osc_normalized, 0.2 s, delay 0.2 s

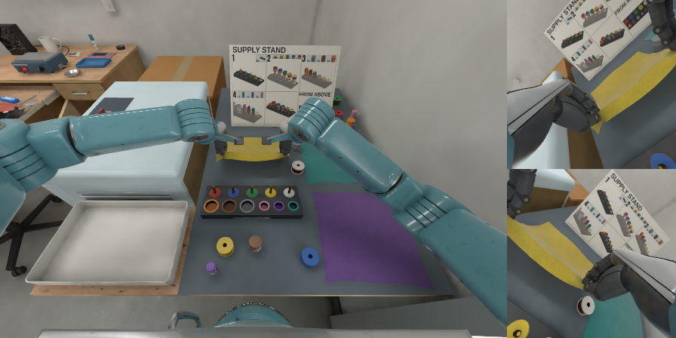R 561 -96 100, 2 0 -100, 100 0 2, 0, tips 16 46 122, 23 54 125, 4 53 124. L 561 100 100, 2 0 -100, -100 0 -2, 0, tips 18 -44 122, 23 -55 126, 4 -49 123. Base. Head 0 50. Camera 144 0 521, 64 0 -77, 0 -100 0

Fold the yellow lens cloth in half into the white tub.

[0.002, 0.004, 0.166, 0.001, -0.016, 0.000, 1.00, 0.000, 0.000, 0.000, 0.000, 0.000, 0.000, 0.000, 0.000, 0.000, 0.003, 0.001, 0.166, -0.001, -0.008, 0.000, 1.00, 0.000, 0.000, 0.000, 0.000, 0.000, 0.000, 0.000, 0.000, 0.000, 0.000, 0.000, 0.000, 0.000, 0.000]
